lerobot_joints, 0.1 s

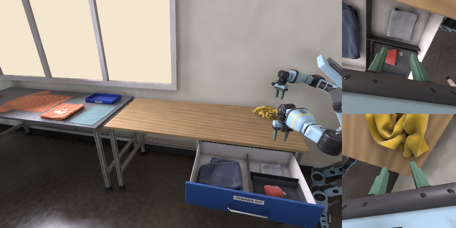R joints 124 59 -80 95 95 -104 -13, 521 -362 351, -3 1 -100, 77 -64 -3, 47. L joints 125 66 -87 119 95 -96 -20, 442 321 311, -1 0 -100, -95 -30 0, 50. Torso joints 359. Base. Camera 455 1591 1031, 49 -76 -44, -85 -53 -3
{"right_j1.pos": 124.4, "right_j2.pos": 58.7, "right_j3.pos": -80.5, "right_j4.pos": 95.1, "right_j5.pos": 94.9, "right_j6.pos": -103.7, "right_j7.pos": -12.9, "right_grip.pos": 43, "left_j1.pos": 125.2, "left_j2.pos": 66.4, "left_j3.pos": -86.9, "left_j4.pos": 118.5, "left_j5.pos": 95.4, "left_j6.pos": -95.9, "left_j7.pos": -20.3, "left_grip.pos": 45, "t1.pos": 358.7, "forward.pos": 0.0, "left.pos": 0.0, "turn_left.pos": 0.0}

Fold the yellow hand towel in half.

{"right_j1.pos": 123.4, "right_j2.pos": 57.7, "right_j3.pos": -81.4, "right_j4.pos": 90.5, "right_j5.pos": 92.7, "right_j6.pos": -102.1, "right_j7.pos": -8.9, "right_grip.pos": 43, "left_j1.pos": 125.1, "left_j2.pos": 66.4, "left_j3.pos": -87.0, "left_j4.pos": 118.5, "left_j5.pos": 95.3, "left_j6.pos": -95.8, "left_j7.pos": -20.3, "left_grip.pos": 45, "t1.pos": 359.4, "forward.pos": 0.0, "left.pos": 0.0, "turn_left.pos": 0.0}
